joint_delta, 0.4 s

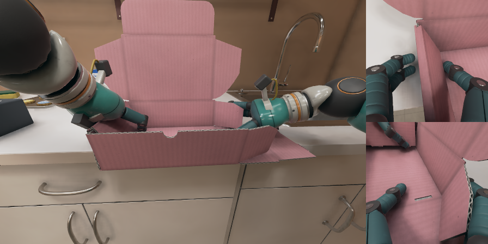R joints 29 38 -15 100 -88 55 -151, 503 -99 933, 34 87 -36, 94 -29 19, 73, tips 0 -45 146, 12 45 147, -12 45 146. L joints 112 53 -120 126 -150 57 28, 495 116 933, 69 -12 -71, -16 -99 1, 47, tips 0 36 146, 12 -28 146, -12 -27 147. Torso joints 482. Base. Head -3 24. Camera 199 -4 1073, 92 -4 -40, -5 -100 0

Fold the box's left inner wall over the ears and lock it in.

R488504495526458476470501t500495500i500493499m500500500 L500485510505512533519499t500498499i500500500m500498501 T499 B500500500
